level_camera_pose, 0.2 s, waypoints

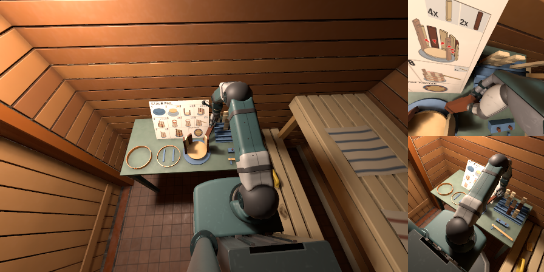R 56 810 595, -33 74 -58, 46 66 59, 7, tips 15 35 124, 23 57 125, 7 58 125. Base. Head -4 58. Camera 1744, 0 85 53, 100 0 0
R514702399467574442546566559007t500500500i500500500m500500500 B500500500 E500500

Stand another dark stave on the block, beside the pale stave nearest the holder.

R513704397467574442546566559000t501511496i499494498m499495498
